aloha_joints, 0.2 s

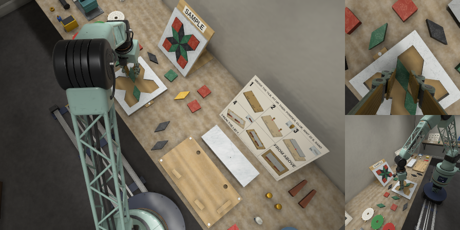R joints 35 40 99 0 41 10, 680 -460 66, 0 0 -100, -71 -70 0, 37. Torso joints 55. Base. Camera 23 -239 1272, 27 -19 -94, -61 -79 -1
[0.617, 0.704, 1.721, 0.004, 0.720, 0.176, 0.21, 0.055, 0.000, 0.000, 0.000]

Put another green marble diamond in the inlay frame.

[0.616, 0.708, 1.723, 0.003, 0.715, 0.177, 0.16, 0.055, 0.000, 0.000, 0.000]
